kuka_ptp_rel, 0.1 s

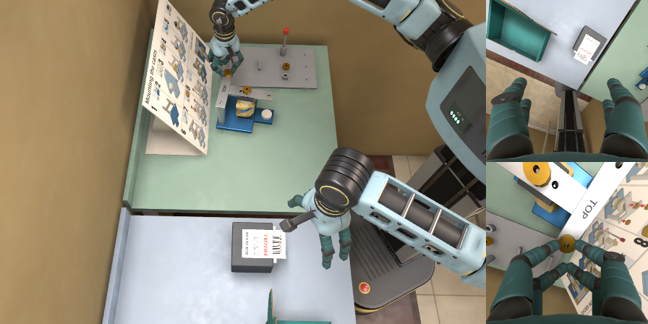R joints -59 135 -16 65 -9 47 142, 429 -598 143, 0 0 -100, 100 -5 0, 18, tips 19 -17 130, 19 18 131, -19 5 126, -19 -5 126. L joints 109 13 -94 70 -73 96 -33, 520 32 386, 0 0 -100, 0 -100 0, 112, tips 19 66 131, 19 -66 131, -19 -66 131, -19 66 131. Torso joints 852. Camera 774 197 1139, -22 -42 -88, -90 43 2

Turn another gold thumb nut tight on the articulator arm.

R: PTP_REL {A1 0.07, A2 0.35, A3 -0.66, A4 0.31, A5 0.94, A6 -0.23, A7 2.72}
R: GRIP(3.6)
